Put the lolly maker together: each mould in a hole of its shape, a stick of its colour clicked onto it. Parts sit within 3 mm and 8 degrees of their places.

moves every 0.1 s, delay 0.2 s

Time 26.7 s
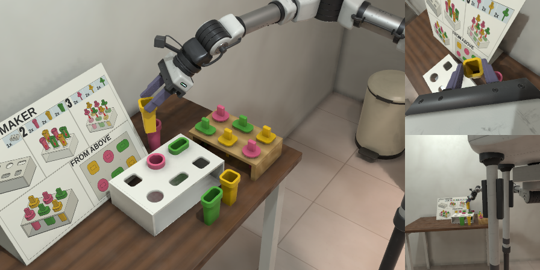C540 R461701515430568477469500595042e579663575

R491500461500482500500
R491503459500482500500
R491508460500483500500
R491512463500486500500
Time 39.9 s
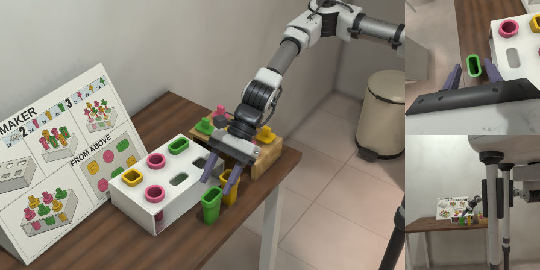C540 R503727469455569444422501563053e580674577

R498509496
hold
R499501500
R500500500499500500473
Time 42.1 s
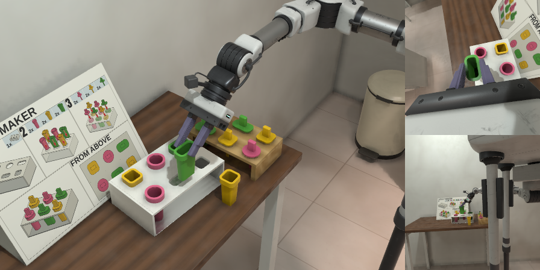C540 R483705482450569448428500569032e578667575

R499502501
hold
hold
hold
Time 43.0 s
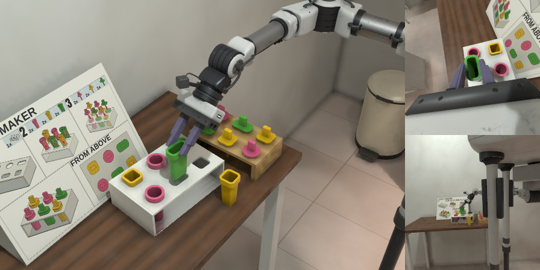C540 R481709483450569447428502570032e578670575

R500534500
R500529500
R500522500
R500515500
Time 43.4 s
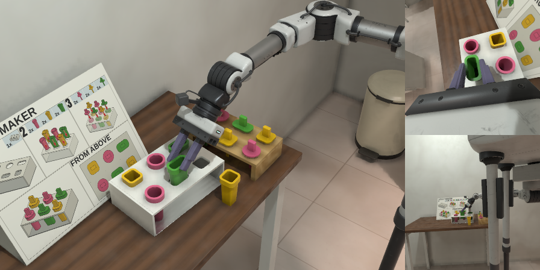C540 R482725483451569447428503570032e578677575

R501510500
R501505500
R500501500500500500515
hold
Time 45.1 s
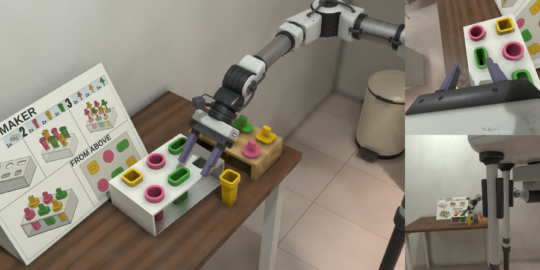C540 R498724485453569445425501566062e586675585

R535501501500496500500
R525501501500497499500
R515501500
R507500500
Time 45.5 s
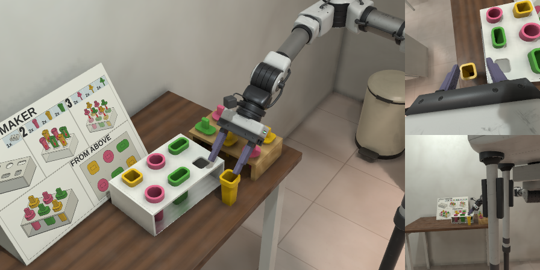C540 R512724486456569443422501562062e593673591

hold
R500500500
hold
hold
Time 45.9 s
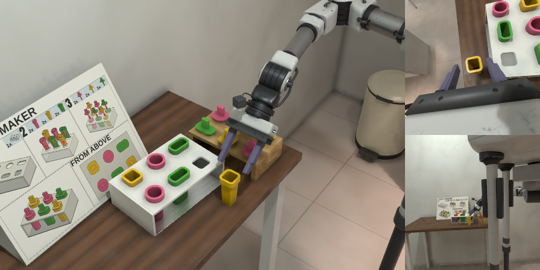C540 R515724486457570443421501561062e594673592

R498503499500499500500
R497507497
R496512495
R495515494500500500493
R496513494
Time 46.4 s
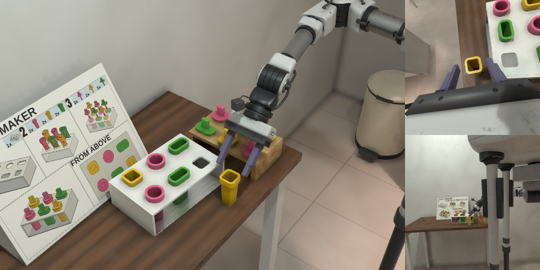C540 R514728484457570443420501561062e592675591

R497508496
R499504498
hold
hold
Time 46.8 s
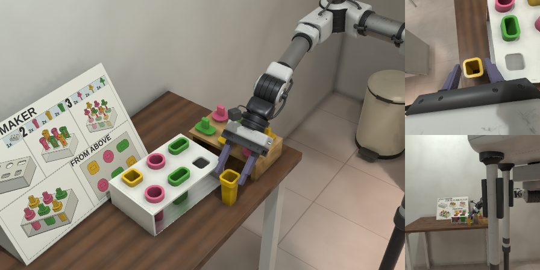C540 R512731483457570443421501561055e591677589

R500500500500500500473
hold
hold
hold
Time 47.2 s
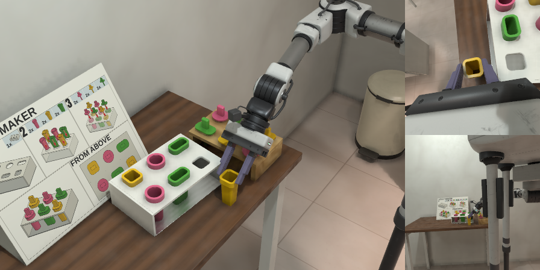C540 R513731483457570443421501561042e591677589

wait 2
R500494500
R500487500
R499475501
R498465502500501501500
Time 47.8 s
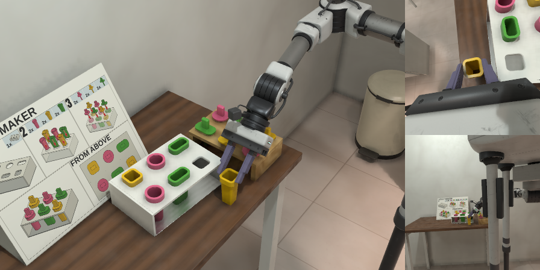C540 R513728483457570443421501561042e591676589

R495457504500503500500
R490456507500505500500
R481463515500505500500
R473474522500505500500
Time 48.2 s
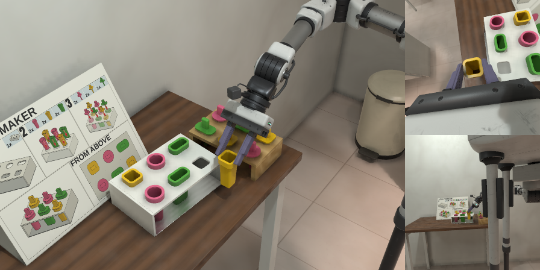C540 R509709485454570445424501565042e591666590

R469487525500504500500
R471497524500503500500
R479503517500503500500
R488506509
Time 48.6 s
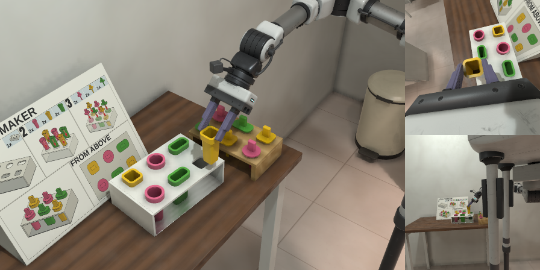C540 R497704496452570448428501569042e591665589

R495505503
hold
hold
hold
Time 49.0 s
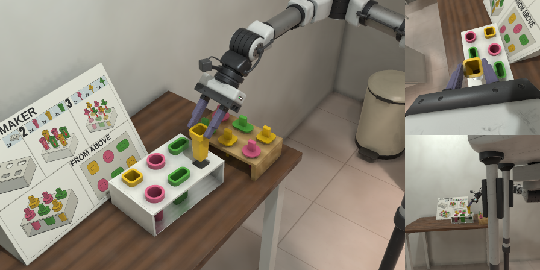C540 R495706497451570449428501570042e590666589

hold
R501504501
R501510502
R501519501499501500500
R501527501
R500533500
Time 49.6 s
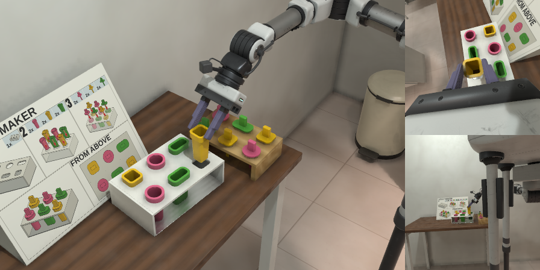C540 R495710497451570449429501570042e591669589

R500534500
R500529500
R501522500
R501515500
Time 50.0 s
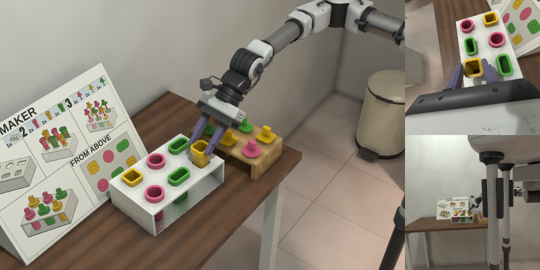C540 R495723497450570448429502570042e591676589

R500510500
hold
R500502500500500500515
hold
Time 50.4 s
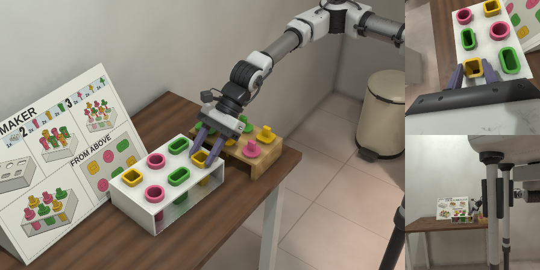C540 R495729497450570448429501570042e591678589

hold
hold
hold
R500499500
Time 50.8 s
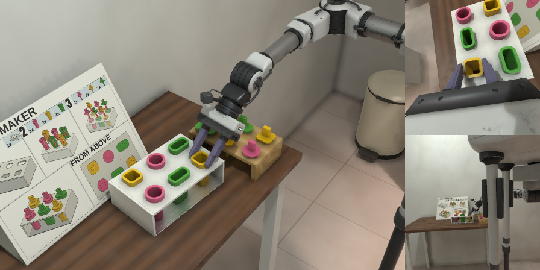C540 R495729497450570448429501570057e591678589

hold
hold
hold
R501495501
R502489503500500500486
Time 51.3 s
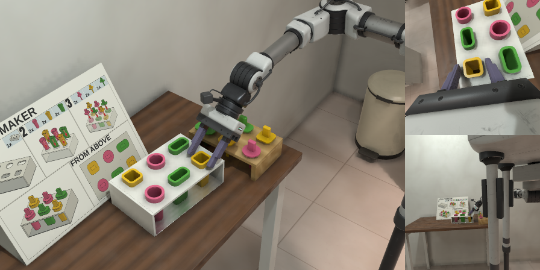C540 R495729497450570448429501570057e591678589

R505484506
R508482510500499500500
R515486520500498500500
R521492529500497500500
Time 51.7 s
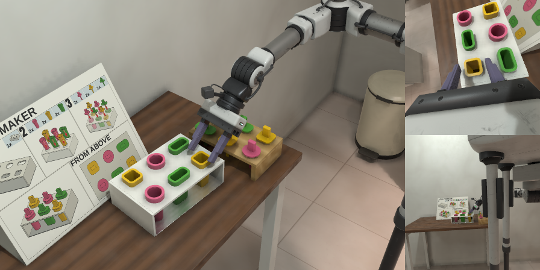C540 R497724499450570448429501570054e593675592

R526497536500496501500
R528499538500495501500
R526500536500495500500
R523501531500496499500
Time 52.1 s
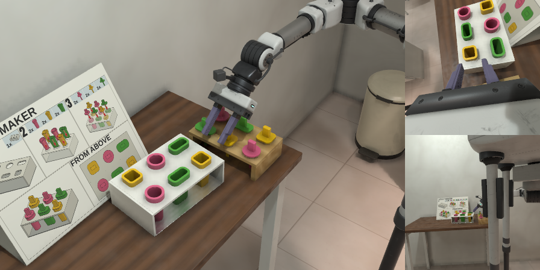C540 R508720515452569446425500566043e608676602

R517501522
R510500513500498500500
R504500506
hold
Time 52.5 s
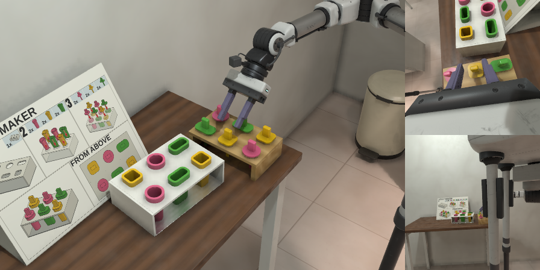C540 R515720524455569444422500563043e619679607

R500500500
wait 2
R499503499
R498506498
R497511497500501499500
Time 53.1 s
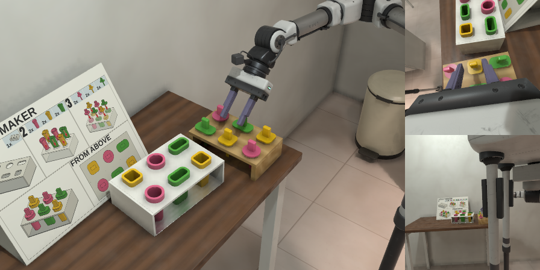C540 R516721525455569443422500562043e619680607

R496516496
R496518495
R496516494500500500493
R497512495
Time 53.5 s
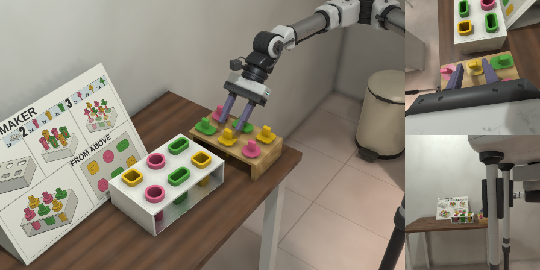C540 R514726524455570444422501563043e617682606

R498508498
R499504500
hold
hold
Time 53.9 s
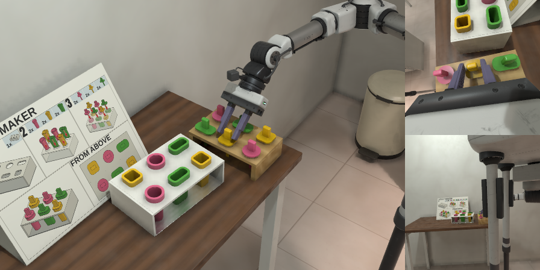C540 R513731522455570444422501563036e615684605

R500500500500500500474
hold
hold
hold
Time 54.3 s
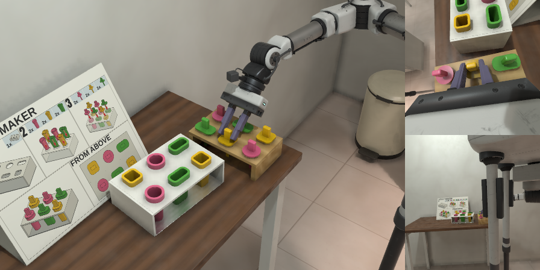C540 R513731522455570444422501563021e615684605

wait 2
R500493500
R500485500
R500473500
R500464499
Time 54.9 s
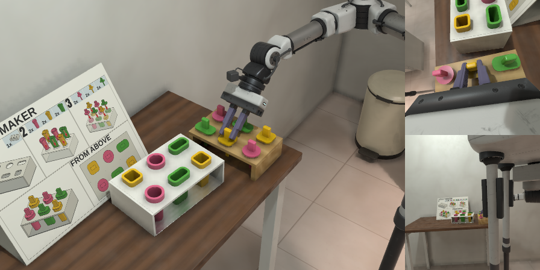C540 R513728522455570444422501563021e615682605

R499465498500502500500
R497472496499506500500
R494479494499511500500
R491484492500516500500
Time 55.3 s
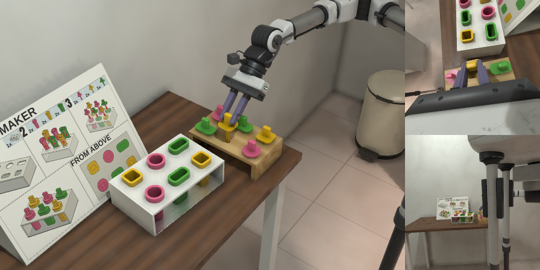C540 R513715522454570445424501565021e615674605

R491489491500518500500
R492491492500519501500
R492492492500519501500
R492493492500519500500
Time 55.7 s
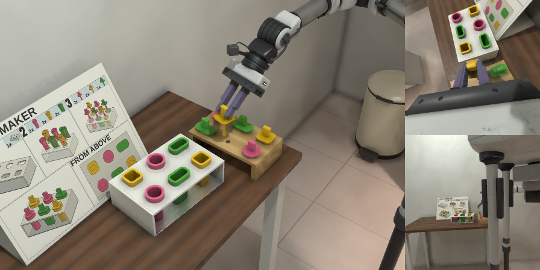C540 R509709518442570457441502581021e611661603

R492494493500519500500
R493495493500519500500
R493496493500518500500
R493497493500518500500
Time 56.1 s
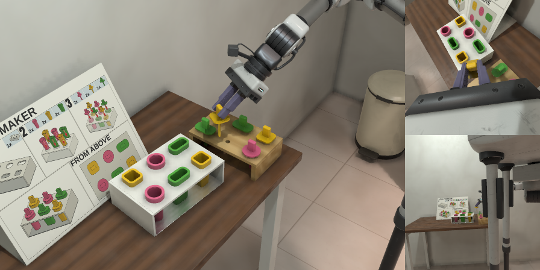C540 R506706515432570478470501595021e604657598

R493498493500519500500
R494499493500519500500
R494500493500519499500e476493477
R494500493500519499500e476492474
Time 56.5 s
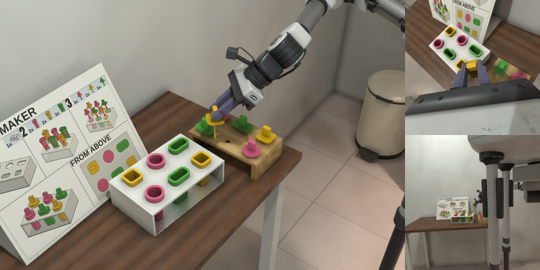C540 R503705512429570495494501600021e594656590

R494499493500519500500
R495500493500518500500
R495500492500518500500
R495500491500519500500
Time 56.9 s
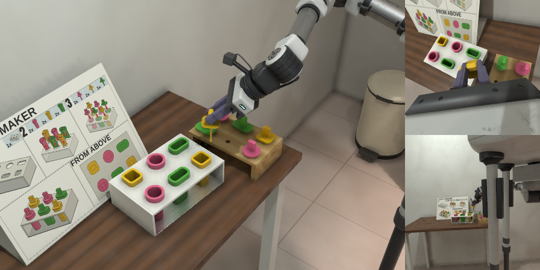C540 R500705509431570517525501597021e583654578

R494500491500519500500
R494501491500518499500
R495502490501518499500
R494503488501518500500
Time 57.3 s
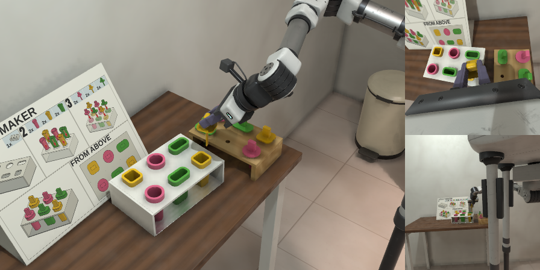C540 R498705505439571536551501586021e574654565

R495504489500515500500
R496505492500511500500
R498503496500506500500
hold
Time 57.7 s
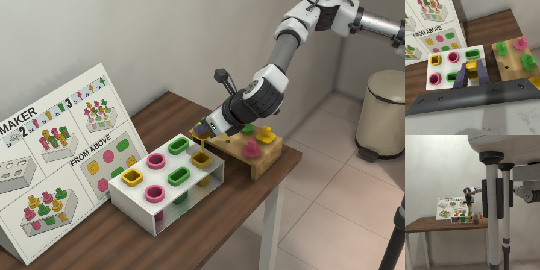C540 R495707501449571549569500572021e568656552

hold
hold
hold
R500506500500501501500
R500512500
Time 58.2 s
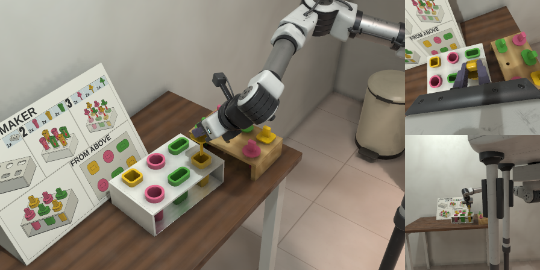C540 R495707500450571550570500571021e568657551

R499522500500500501500
R500529500
R500529500
R500523499
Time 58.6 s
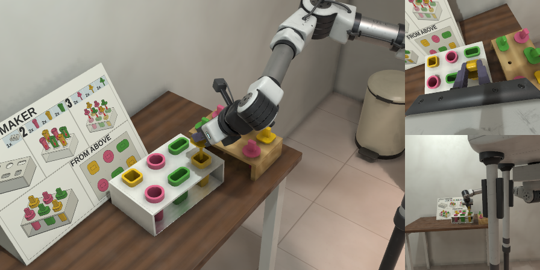C540 R495714500450570550571501570021e567661550

R500517500
R500512500
R500509500
R500507500
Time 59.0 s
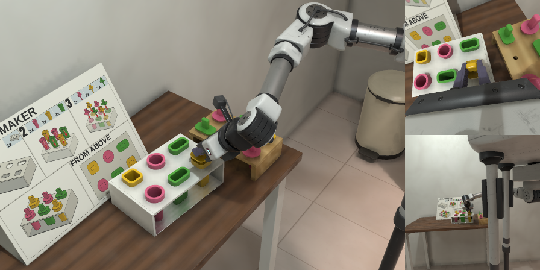C540 R495724500449570550571501571021e566665550

R500508500
R500506500
R500504500
R500501500
hold
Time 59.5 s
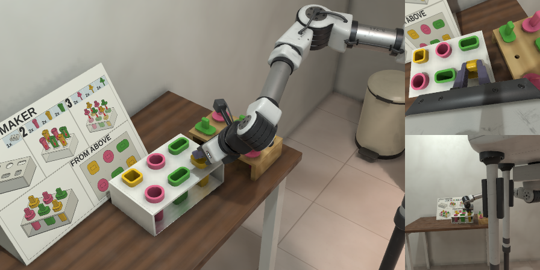C540 R495724500449570550571501570021e566666550

hold
R500500500500500500515
hold
hold
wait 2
